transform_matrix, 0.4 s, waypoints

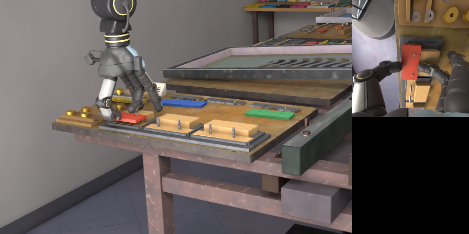R 480 107 35, 2 2 -100, 74 67 3, 36, tips 0 -31 158, 30 100 174, 0 28 160, -30 100 174. Base. Camera 295 -1281 431, 21 94 -28, 97 -24 -6
matrix: -0.672 0.740 0.015 0.480 0.740 0.672 0.024 0.107 0.008 0.028 -1.000 0.035; gripper: 0.036; thumb: 0.000 -0.031 0.158; index: 0.030 0.100 0.174; middle: 0.000 0.028 0.160; ring: -0.030 0.100 0.174
base: 0.000 0.000 0.000

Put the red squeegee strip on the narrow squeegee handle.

matrix: -0.672 0.740 0.016 0.480 0.740 0.672 0.024 0.107 0.007 0.028 -1.000 0.035; gripper: 0.038; thumb: 0.000 -0.032 0.158; middle: 0.000 0.029 0.160; ring: -0.030 0.101 0.174
